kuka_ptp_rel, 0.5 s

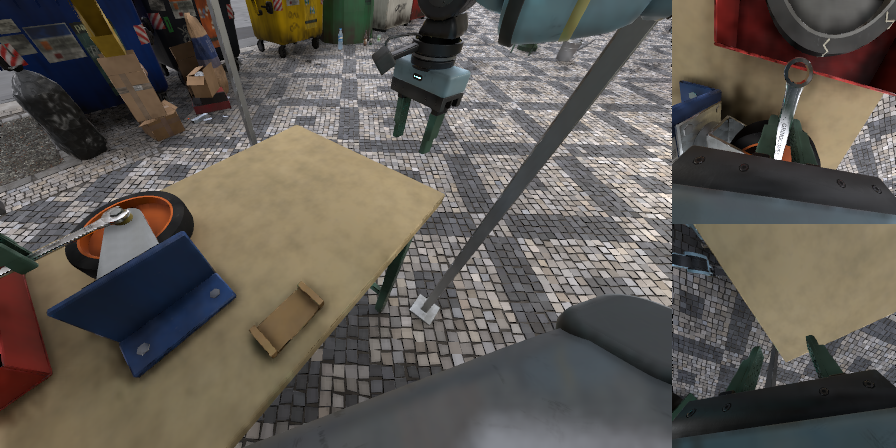R joints -21 141 57 85 118 -85 111, 569 -280 197, 0 0 -100, 96 27 0, 60. L joints 138 60 -100 93 -81 93 -24, 533 382 122, -2 -2 -100, 84 55 -2, 18. Torso joints 330. Base. Camera 211 -23 427, 63 -19 -76, -29 -96 0

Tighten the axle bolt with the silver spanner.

R: PTP_REL {A1 -0.13, A2 0.11, A3 -0.01, A4 -0.23, A5 0.02, A6 0.00, A7 -0.12}
L: PTP_REL {A1 -2.42, A2 -6.28, A3 1.31, A4 -14.11, A5 -0.81, A6 0.63, A7 -26.71}
L: GRIP(0.0)
